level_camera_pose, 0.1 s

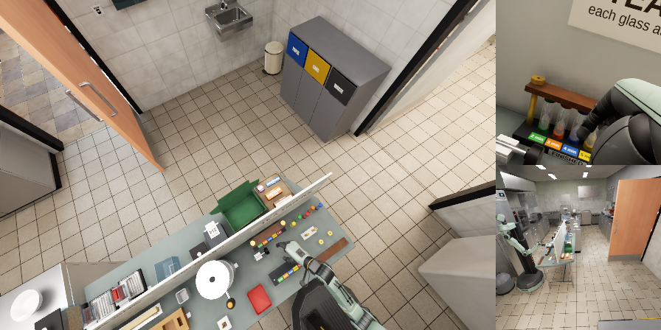R 140 1243 29, -44 90 3, -47 -26 84, 37, tips 19 18 149, 19 95 150, 8 53 89, -14 48 79. Base. Camera 1353, -4 91 42, 100 4 0
R535811257456590503453474584037t500500500i500500500m500500500r500500500 B500500500

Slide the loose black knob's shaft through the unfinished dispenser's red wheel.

R531813254457590504451473583036
